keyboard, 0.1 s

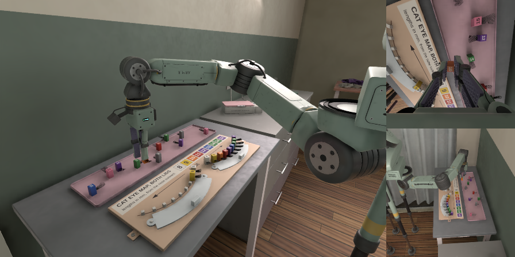R -152 313 561, 0 100 0, -62 0 78, 14. Base. Camera 391, 0 38 92, 100 -1 0

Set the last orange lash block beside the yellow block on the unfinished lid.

> d23 s9 q5 x6
